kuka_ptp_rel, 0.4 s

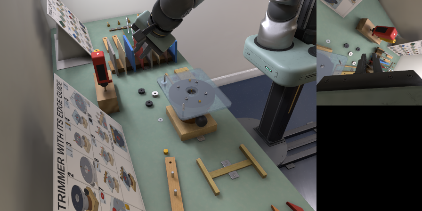R joints -36 42 -20 68 -27 68 -8, 679 141 266, 31 -54 -78, 52 -60 61, 15. Torso joints 526. Base. Camera 837 805 641, -22 -72 -66, -94 33 -5

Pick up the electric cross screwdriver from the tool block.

PTP_REL {A1 5.97, A2 -1.81, A3 1.16, A4 -0.16, A5 7.38, A6 -5.79, A7 5.69}
